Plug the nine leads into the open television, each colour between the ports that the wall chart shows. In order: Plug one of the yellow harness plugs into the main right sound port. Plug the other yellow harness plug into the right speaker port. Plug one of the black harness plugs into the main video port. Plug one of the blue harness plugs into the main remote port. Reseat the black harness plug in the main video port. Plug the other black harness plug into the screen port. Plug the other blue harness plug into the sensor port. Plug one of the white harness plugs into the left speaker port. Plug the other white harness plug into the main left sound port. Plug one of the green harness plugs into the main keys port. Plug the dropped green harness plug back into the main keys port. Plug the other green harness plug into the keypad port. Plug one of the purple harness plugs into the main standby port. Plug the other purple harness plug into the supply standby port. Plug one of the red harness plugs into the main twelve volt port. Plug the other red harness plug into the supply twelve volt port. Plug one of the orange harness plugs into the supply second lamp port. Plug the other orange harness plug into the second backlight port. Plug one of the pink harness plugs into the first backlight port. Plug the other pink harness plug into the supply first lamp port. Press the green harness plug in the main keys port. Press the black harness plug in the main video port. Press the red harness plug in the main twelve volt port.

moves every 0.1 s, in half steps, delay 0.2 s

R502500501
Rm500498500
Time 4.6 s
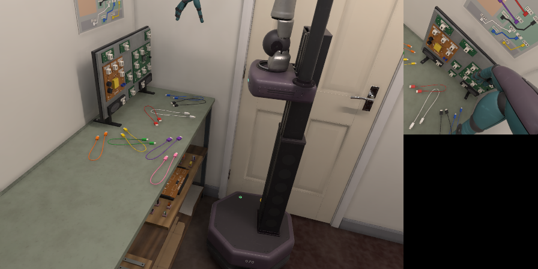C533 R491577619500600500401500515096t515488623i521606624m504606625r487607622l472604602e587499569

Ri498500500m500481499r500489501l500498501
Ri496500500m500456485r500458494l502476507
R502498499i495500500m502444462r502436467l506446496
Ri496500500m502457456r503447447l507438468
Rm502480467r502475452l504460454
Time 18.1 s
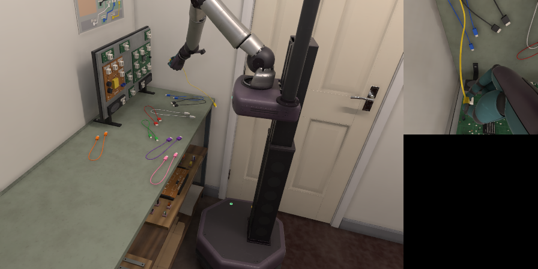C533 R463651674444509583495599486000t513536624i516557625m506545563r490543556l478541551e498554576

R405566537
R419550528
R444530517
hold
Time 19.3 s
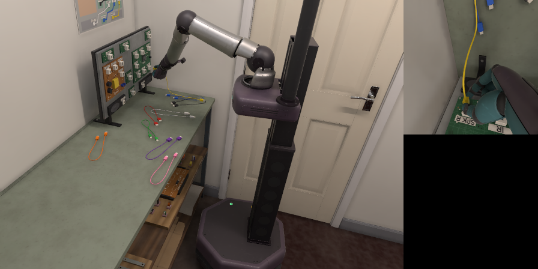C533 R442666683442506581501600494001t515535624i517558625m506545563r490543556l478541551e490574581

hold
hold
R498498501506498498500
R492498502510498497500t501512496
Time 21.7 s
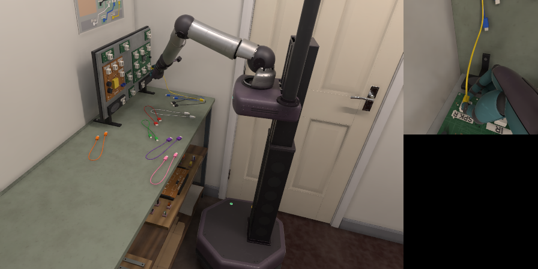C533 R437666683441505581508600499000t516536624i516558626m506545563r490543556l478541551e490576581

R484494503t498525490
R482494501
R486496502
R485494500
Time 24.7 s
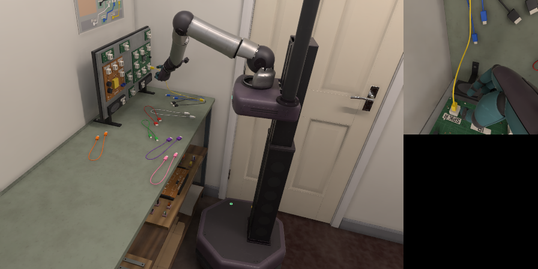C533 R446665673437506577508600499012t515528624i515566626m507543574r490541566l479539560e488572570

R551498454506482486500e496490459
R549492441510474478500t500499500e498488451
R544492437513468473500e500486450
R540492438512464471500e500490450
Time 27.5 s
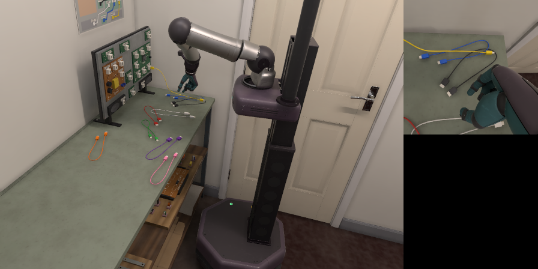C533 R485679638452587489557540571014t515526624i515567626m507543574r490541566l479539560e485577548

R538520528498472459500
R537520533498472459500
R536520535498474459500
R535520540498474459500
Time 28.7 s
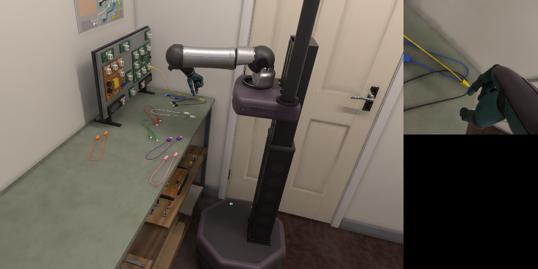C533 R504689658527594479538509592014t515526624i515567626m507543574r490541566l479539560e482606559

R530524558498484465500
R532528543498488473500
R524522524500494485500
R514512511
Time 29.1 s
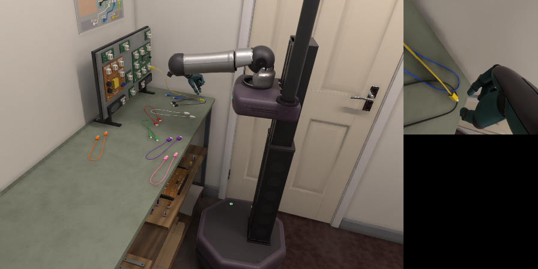C533 R510692668548585481531504595014t515526624i515567626m507543574r490541566l479539560e484617567

hold
hold
hold
R501508498498500488500t500502500i500498500
R499518498496500474500
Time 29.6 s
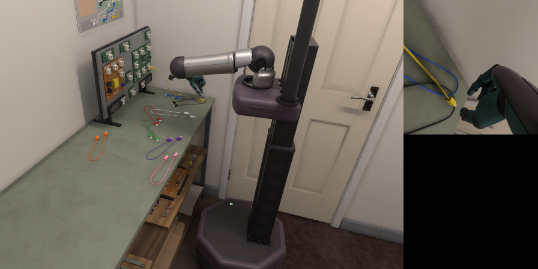C533 R511694669551584482530502595014t515526624i515567626m507543574r490541566l479539560e485619568

R499528498495502464500
R498530499496502459500
R499530498496502459500
R499530496497500461500
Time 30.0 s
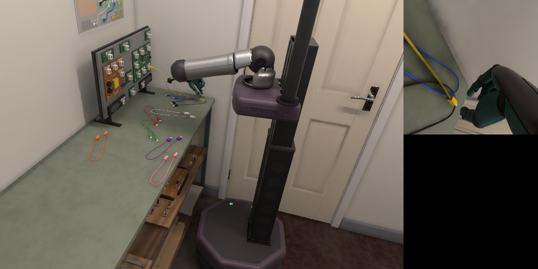C533 R511696669562576480530500595011t515528624i515565626m507543574r490541566l479539560e488627570

R499530498496500474500
R501528498498500486500
R502526499
R502524499499500498500t500505500i500493500
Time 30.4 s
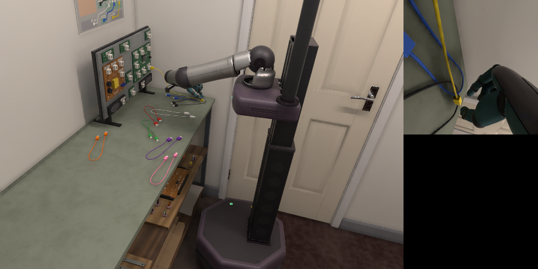C533 R511701669575562479530496595011t515528624i515565626m507543574r490541566l479539560e492635575

R502518499
R502512499t500505500i501493500
R501506498t500505500i501491499
Rt500505500i501491499
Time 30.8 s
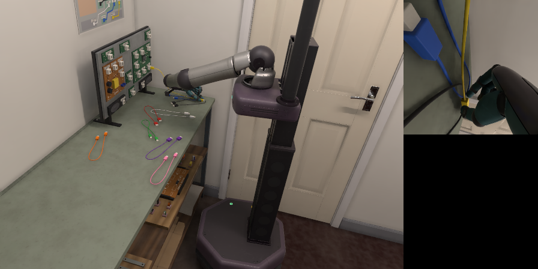C533 R511704669576561479530496595005t515532625i515562626m507543574r490541566l479539560e493636577

Rt500505500i501494499
Rt500502499i501492498
Rt501506498i502487497m500500499r500500499l500500499
Rt501511497i503482495m500500497r500500497l500500497
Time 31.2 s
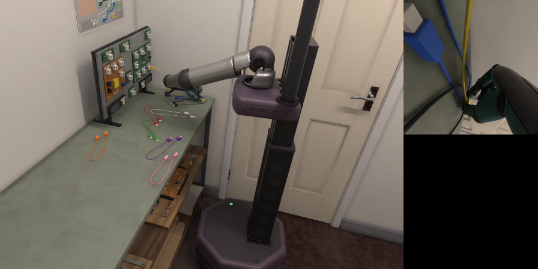C533 R511704669577561479530495595000t515536625i515560627m507543574r490541566l479539560e493637577

R503496495t501513496i503480494l501500497
R503488495i503481493m500500497r500500497
R501474498t501513496m500500497r500500497l501501497
R501462498i503482494m500500497
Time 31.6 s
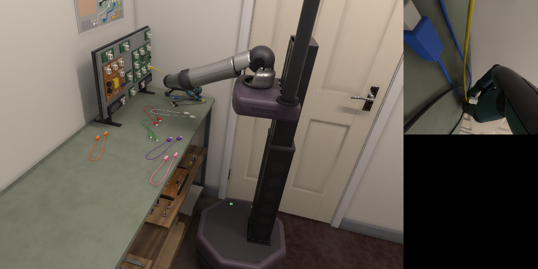C533 R511704669577561479530495595000t515537624i516557627m507543571r490541564l479539557e493636576

R502466499m500500497r500500497
Rm500500497r500500497l500500498
hold
Rm500500497r500501497l500500498
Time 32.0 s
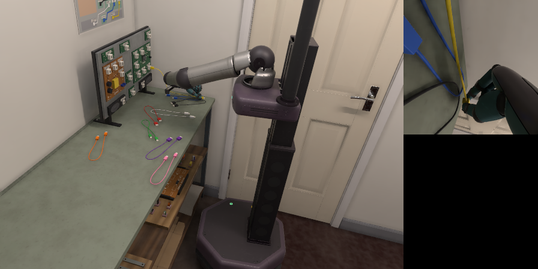C533 R511699669576561478530496595000t515536625i516556627m507543568r490541560l479540554e491634574

R502498499
hold
R498490494501504504500t502522492i504477490m500501499r499501499l500501499
R490476486502508508500t504529488i506470486
R484464474502516514500t504529487i506470485m500501499
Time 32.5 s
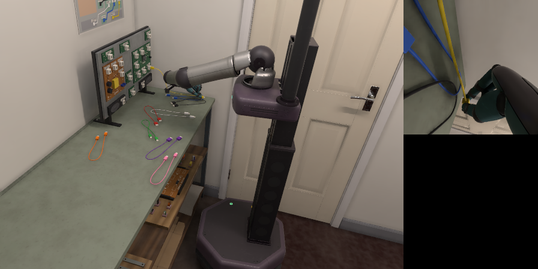C533 R511699669576561478530496595000t515536625i516555627m507544564r490541557l479540552e491633574

R484458461504526522500r500501499l500501499
R488458453504534528500
R491460450505538530500
R492462452505540530500
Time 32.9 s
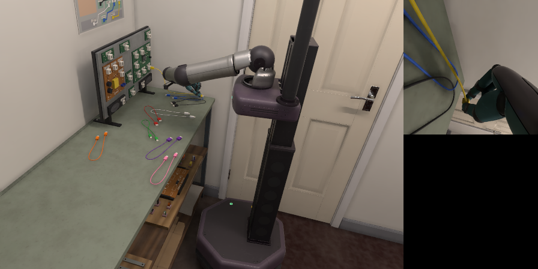C533 R509694664568568473540497592000t515536625i516555626m507545563r490542556l478541551e488627572

R491466455506540527500
R491468457506542527500
R492472459506542527500e489458493
R490472461506544525500
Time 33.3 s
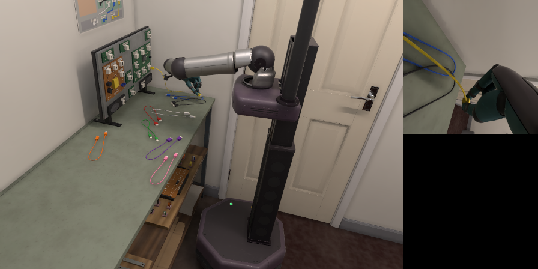C533 R506689656549578462559502581000t515537625i516555626m507545563r490543556l478542551e485618569

R489474462505544524500
R489476464503544524500
R488478466503544524500
R488480468502546522500
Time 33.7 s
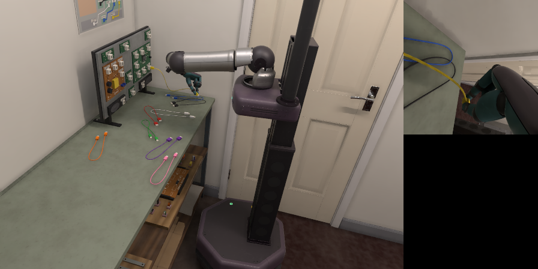C533 R503685650527585456576509565000t515537625i516555626m507545563r490543556l478542551e484611569

R487482470502546520500
R485482471501546518500
R486484473501548518500
R484484475501548518500
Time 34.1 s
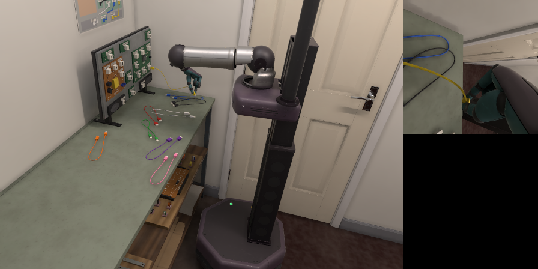C533 R500682645505588453588519544000t515537625i516555626m507545563r490543556l478542551e483605570

R485486477499548517500
R484488480499548517500
R482490480498548515500
R482490482498548515500e503480510
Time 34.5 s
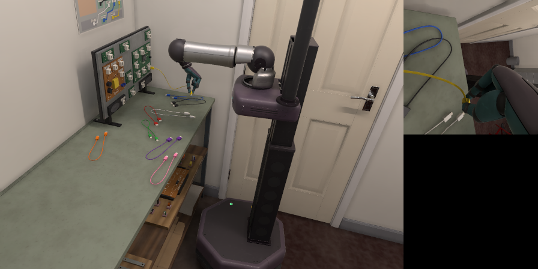C533 R496680641484588455594527520000t515537625i516555626m507545563r490543556l478542551e483599571

R480490483496548514500
R479492485496548514500
R478492488494548514500
R476496490493548512500
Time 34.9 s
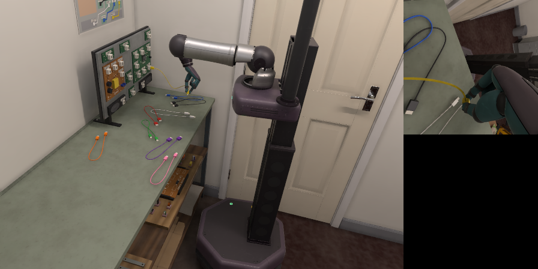C533 R492678638465585461593535494000t515537625i516555626m507545563r490543556l478542551e484596573

R476496490493548512500
R475496493491548511500
R473496493491548511500
R472496498489548512500
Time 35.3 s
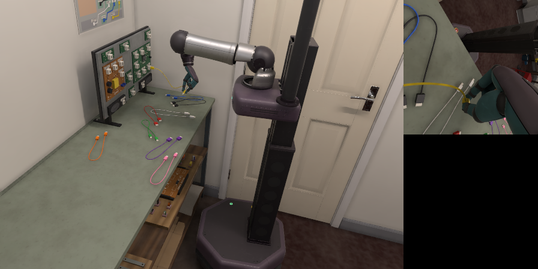C533 R487677637450581470585541468000t515537625i516555626m507545563r490543556l478542551e485592576

R470498498488548510500
R469500501486548510500
R468500503486546508500
R466502506484546509500
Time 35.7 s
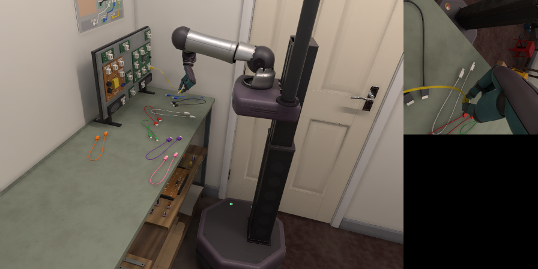C533 R482677637439577481571543444000t515537625i516555626m507545563r490543556l478542551e486589580

R464502506482546510500
R463504509482546510500
R462504511480546510500
R462506513480546510500e511506530
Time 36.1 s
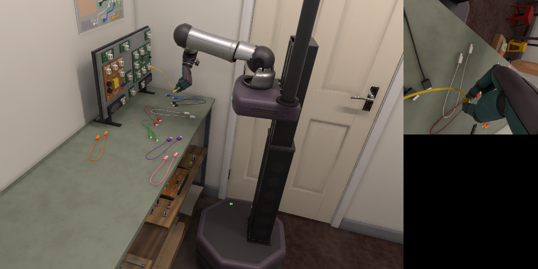C533 R476677638431572491552540424000t515537625i516555626m507545563r490543556l478542551e488587584

R459506516478544511500e514504531
R458506519478544509500e514506533
R456506521476542509500
R455508524474542510500
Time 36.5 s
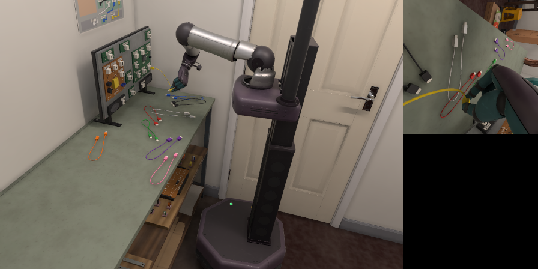C533 R469678641427568501529532410000t515537625i516555626m507545563r490543556l478542551e490588589

R454510526474542510500
R450510529472540510500
R447510532472540510500
R444510536470538513500
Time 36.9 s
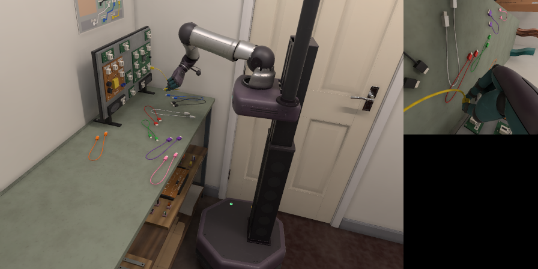C533 R461680646425565509505519402000t515537625i516555626m507545563r490543556l478542551e494589596

R440512537469538514500
R437514542469536514500
R430514544467536514500
R425510541470530511500
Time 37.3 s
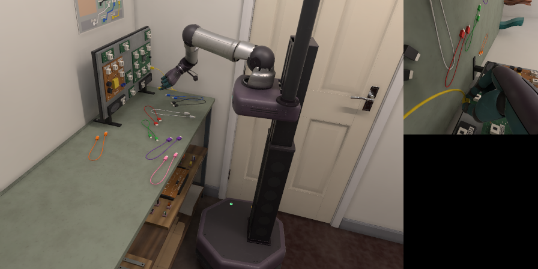C533 R451682652423563514483502401000t515537625i516555626m507545563r490543556l478542551e498594604

R422504532479520508500
R435500519489512505500
R459498508
hold
